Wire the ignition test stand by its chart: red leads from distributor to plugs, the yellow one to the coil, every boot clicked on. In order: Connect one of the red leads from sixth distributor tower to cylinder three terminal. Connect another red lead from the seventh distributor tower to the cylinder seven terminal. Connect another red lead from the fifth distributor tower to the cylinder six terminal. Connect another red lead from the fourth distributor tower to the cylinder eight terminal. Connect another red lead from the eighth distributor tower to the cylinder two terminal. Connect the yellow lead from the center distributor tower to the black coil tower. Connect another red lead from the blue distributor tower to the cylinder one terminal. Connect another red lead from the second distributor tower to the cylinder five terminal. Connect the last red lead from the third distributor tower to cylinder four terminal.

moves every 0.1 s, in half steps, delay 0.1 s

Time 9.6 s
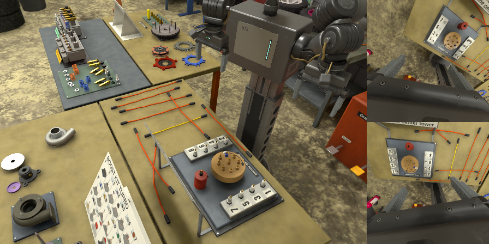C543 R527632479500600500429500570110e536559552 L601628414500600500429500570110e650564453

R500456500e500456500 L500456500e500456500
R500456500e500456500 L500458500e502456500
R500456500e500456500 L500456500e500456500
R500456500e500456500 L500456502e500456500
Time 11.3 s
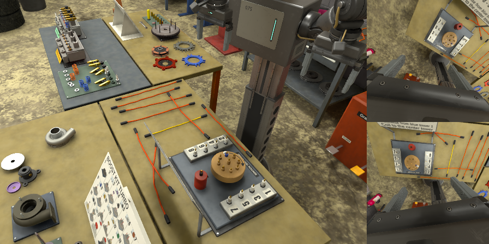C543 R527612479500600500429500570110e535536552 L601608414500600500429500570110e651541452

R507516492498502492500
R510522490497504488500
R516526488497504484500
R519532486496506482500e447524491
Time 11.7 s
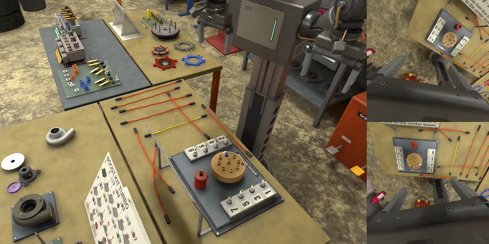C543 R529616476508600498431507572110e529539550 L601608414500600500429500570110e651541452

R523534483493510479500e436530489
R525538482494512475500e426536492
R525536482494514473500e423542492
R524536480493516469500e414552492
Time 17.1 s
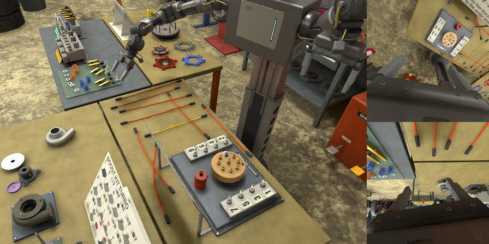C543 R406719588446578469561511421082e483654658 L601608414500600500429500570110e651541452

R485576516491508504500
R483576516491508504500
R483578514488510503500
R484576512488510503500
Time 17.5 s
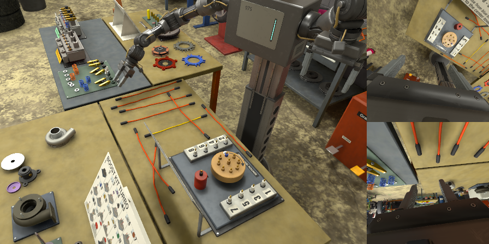C543 R403735591442575467555506417056e488664655 L601608414500600500429500570110e651541452

R486566511490508502500
R490552510492506502500
R493536508
R497518503498502502500
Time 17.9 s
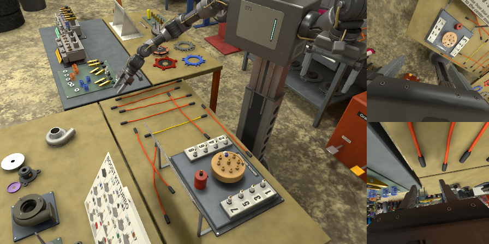C543 R400749594439571465551501414056e491673649 L601608414500600500429500570110e651541452

hold
hold
R500498500
hold
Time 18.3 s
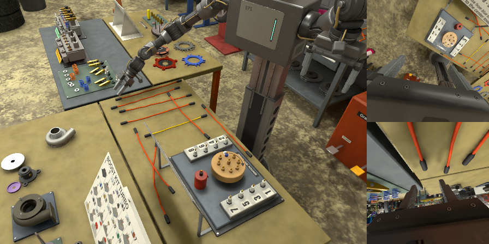C543 R400751594438571465550501413056e491674648 L601608414500600500429500570110e651541452

hold
R500512500500502498476
R500526500
R502542500498502498500
R500550500498502500500
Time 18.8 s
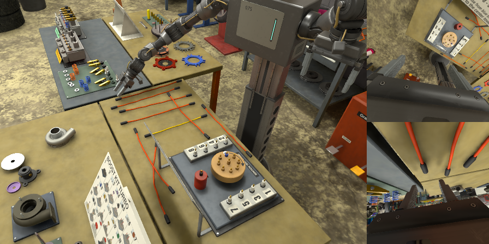C543 R400755594439571465549500413048e491675646 L601608414500600500429500570110e651541452

R500550500
R500540500500502500500
R500530500
R500522500
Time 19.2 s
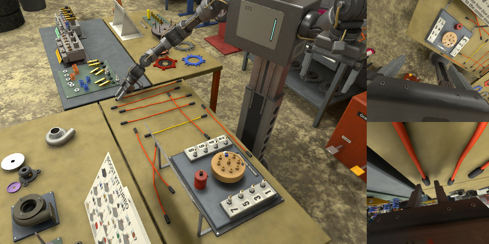C543 R400764594438571466548499412032e491679639 L601608414500600500429500570110e651541452

R502514500
hold
hold
R500502500500500500468
hold
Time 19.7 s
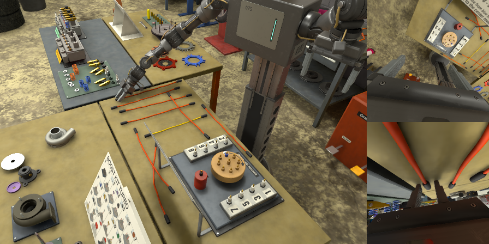C543 R400766594438571466548500412032e491681636 L601608414500600500429500570110e651541452

hold
hold
R502502498
hold
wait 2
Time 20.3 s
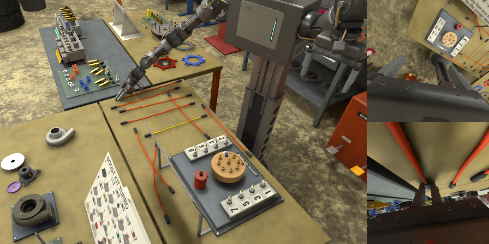C543 R400766594438570466548500412015e491681636 L601608414500600500429500570110e651541452

R503498495
R507492492500500498500
R508484492499502496500
R512474489497502497500e509498525
R519466484494504493500e513496530
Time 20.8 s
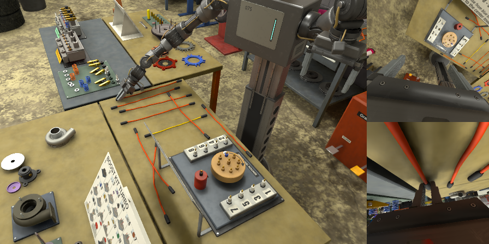C543 R401765593438571466547499412015e491680638 L601608414500600500429500570110e651541452

R526456478492506490500
R531444473488510484500
R536438468487512480500
R540434460485514477500
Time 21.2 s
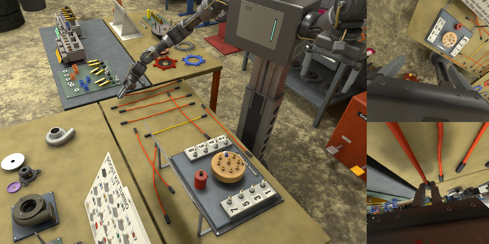C543 R405756589442573465543491410015e494678645 L601608414500600500429500570110e651541453

R544428458484516475500
R549424454481518469500
R551420452480522465500
R553420452479524462500e482492485
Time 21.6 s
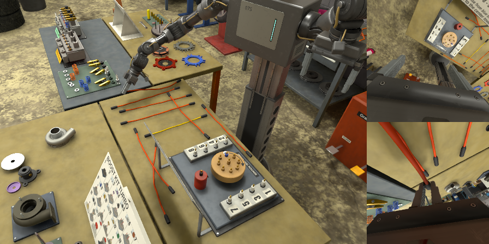C543 R414742581451579462530474408015e493675650 L601608414500600500429500570110e651541453

R555420451481526459500
R553424452483526461500
R553426452485524460500e457474473
R552424450485526460500e444450479
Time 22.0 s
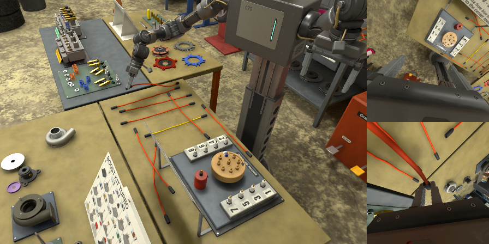C543 R425726571465584459504458410015e489673647 L601608414500600500429500570110e651541452

R554422449487528458500e435432485
R556424449489528459500e435424484
R557428451491526459500e442428480
R557428451493526459500e447430473
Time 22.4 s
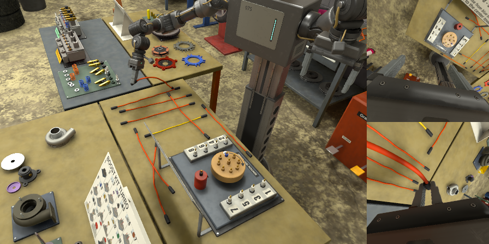C543 R436711561479587456476452416015e478661644 L601608414500600500429500570110e651541452

R558424448493528457500e452434466
R562422446494530456500e455438461
R563424443496530456500e458438458
R562430446499526459500e462440457
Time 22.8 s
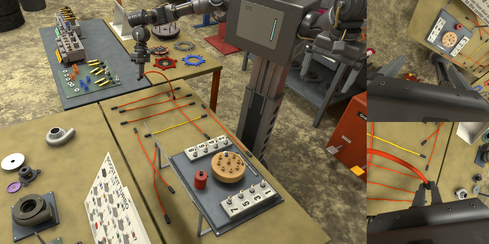C543 R447696551495589454448459426015e468648638 L601608414500600500429500570110e651541452

R558434448500524463500e468444458
R555438451501522465500e473448459
R551442454501520467500e479460460
R544450460502518471500e484468463
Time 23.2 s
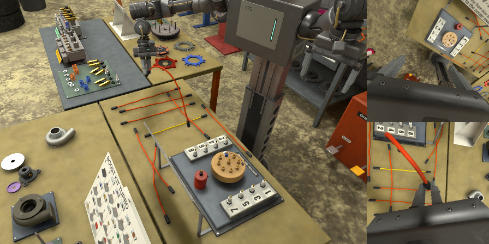C543 R459683541509588454427475437015e462637629 L601608414500600500429500570110e651541453

R537460465501514477500e487472470
R531468473500510484500e489472478
R524476478501508487500e493476485
R517484486e494476491
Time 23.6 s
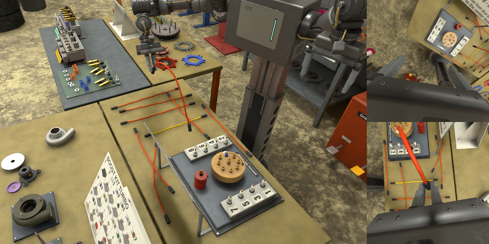C543 R467674533519586453417489446015e458630622 L601608414500600500429500570110e651541452

R510490492499502496500e497486495
R505494497e498490500
R502496498500500498500e500498500
R500500500500500498500
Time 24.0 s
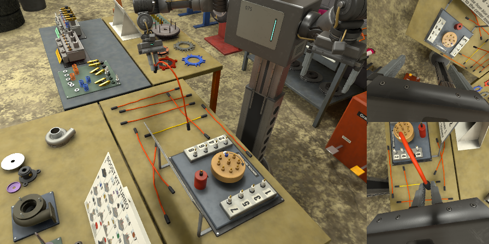C543 R469672531521586453416491447015e458627622 L601608414500600500429500570110e651541452

hold
L500500500
R500498500
hold
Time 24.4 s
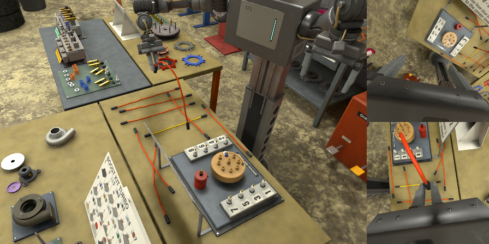C543 R469672531521586453416492447015e458628622 L601608414500600500429500570110e651541452

hold
hold
hold
hold
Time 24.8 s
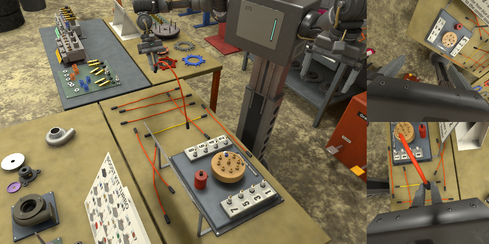C543 R469672531521586453416492447015e458628621 L601608414500600500429500570110e651541452

hold
hold
hold
hold
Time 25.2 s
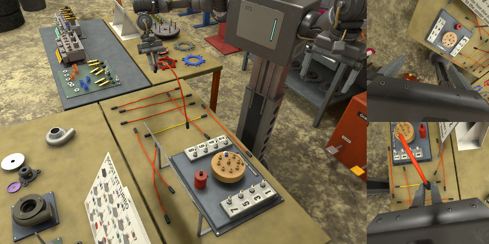C543 R469672531521586453416492447015e458628621 L601608414500600500429500570110e651541452

hold
hold
hold
hold
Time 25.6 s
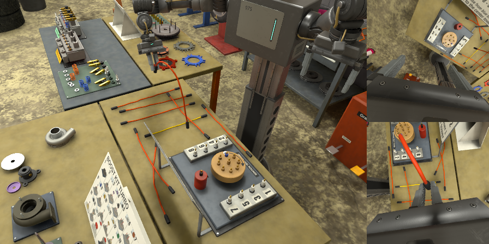C543 R469672531521586453416492447015e458628621 L601608414500600500429500570110e651541452

hold
hold
hold
hold
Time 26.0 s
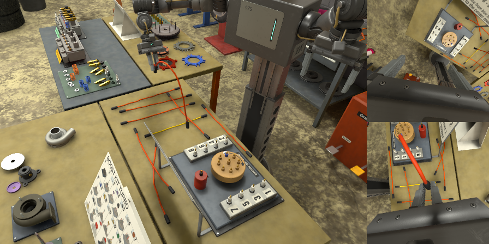C543 R469672531521586453416492447015e458628621 L601608414500600500429500570110e651541452

hold
hold
hold
hold
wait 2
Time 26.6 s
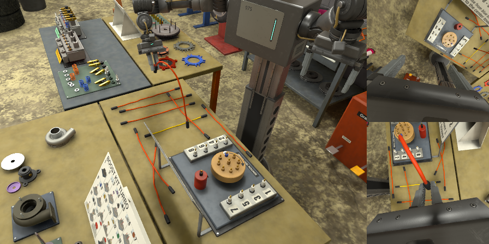C543 R469672531521586453416492447015e458628621 L601608414500600500429500570110e651541452

hold
L504500499
L513500495498500502500
L528500488497502505500
L547502481498504509500
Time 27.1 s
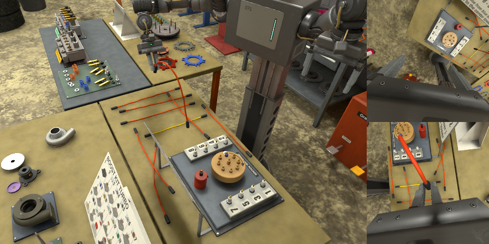C543 R469672531521586453416492447015e458628621 L602608413499600499429500571110e652541452

L562506476496506511500e571512505
L574516474495506515500e588520507
L580524474496508517500e604532506
L581536478496512521500e613548504
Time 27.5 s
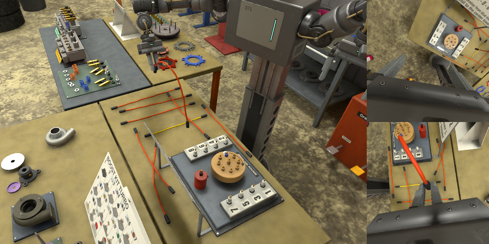C543 R469672531521586453416492447015e458628621 L617611408489599497433495574110e671546453

L574552484495516524500e617564503
L563568490495520526500e617582501
L543580499494524530500e612600498
L516588507493530534500e599614493
